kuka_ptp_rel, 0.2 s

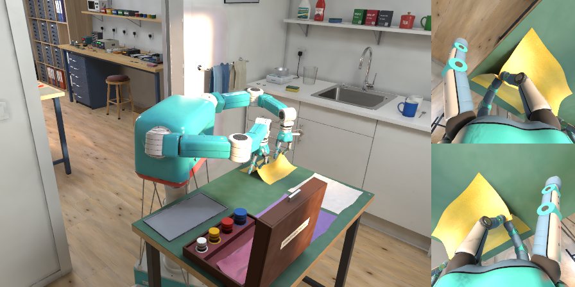R joints 95 3 -73 74 -92 89 111, 385 118 63, -1 0 -100, -92 38 1, 0, tips 0 -3 123, 84 0 118, 0 11 122, -75 0 122. L joints 70 69 -64 103 -90 88 26, 469 321 62, 0 0 -100, 92 -38 0, 0, tips 0 3 122, 75 0 122, 0 -11 122, -75 0 122. Torso joints 360. Base. Camera 638 -1372 847, -28 87 -41, 95 32 2

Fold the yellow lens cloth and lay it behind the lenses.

R: PTP_REL {A1 2.00, A2 0.64, A3 1.67, A4 -0.33, A5 1.63, A6 1.72, A7 -0.37}
L: PTP_REL {A1 2.07, A2 0.41, A3 1.09, A4 -0.49, A5 1.88, A6 2.38, A7 -0.25}
L: GRIP(0.0)
